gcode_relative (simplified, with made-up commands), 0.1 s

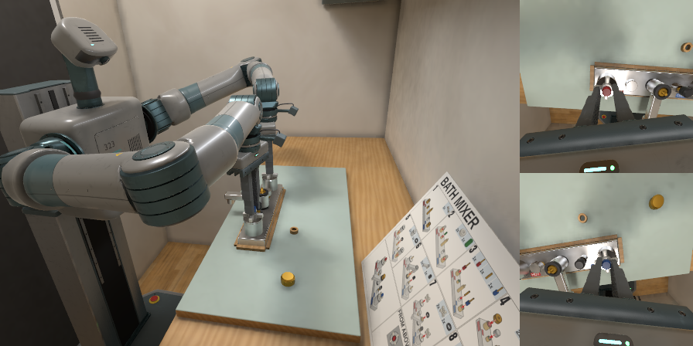R 495 -16 128, 1 0 -100, -26 -97 0, 19. L 483 240 127, 0 0 -100, 26 -97 0, 26. Base. Camera 713 -698 556, -25 87 -42, 97 25 -5

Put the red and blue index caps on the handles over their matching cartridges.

T1 G91 G1 X0.0 Y0.0 Z0.0 A0.0 B0.0 C0.0 S33.9
T2 G91 G1 X0.0 Y0.0 Z0.0 A0.0 B0.0 C0.0 S33.9
